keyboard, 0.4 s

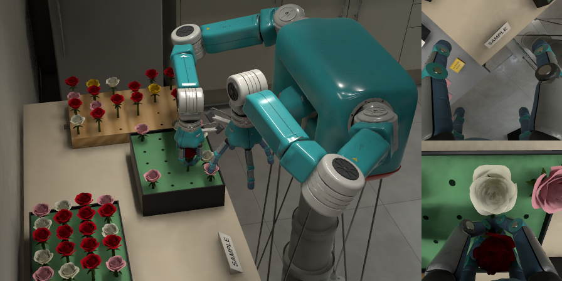R -26 1193 1454, -1 100 -1, -54 -1 -84, 1, tips 0 -5 122, 7 0 122, 0 10 122, -7 0 123. L 101 954 1155, 0 100 0, -26 0 96, 126, tips 0 73 123, 73 0 123, 0 -73 123, -73 0 123. Base. Camera 1259, 2 61 79, 100 -3 0

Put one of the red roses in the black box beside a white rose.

R> f7 w1 x1 thumb 0 -5 4 index 6 0 4 middle -1 9 5 ring -9 0 6
